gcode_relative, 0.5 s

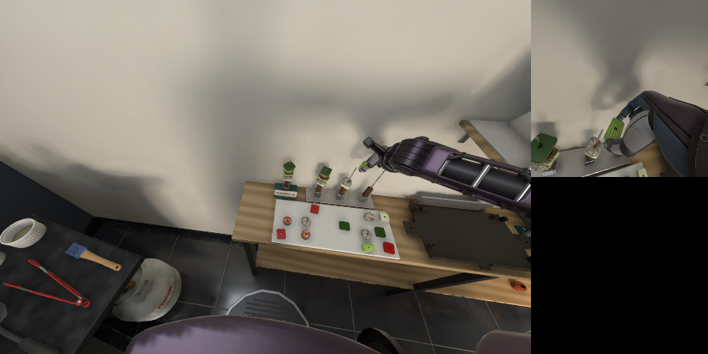R 545 -252 223, 21 27 -94, 82 -57 2, 21, tips 13 16 104, 13 61 105, 6 38 53, -8 35 47, -18 35 43. Base. Head 8 52. Camera 125 7 647, 61 9 -79, 14 -99 0

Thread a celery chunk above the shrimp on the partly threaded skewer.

G91 G1 X9.3 Y11.4 Z-12.7 A0.0 B0.0 C0.0 S5.5
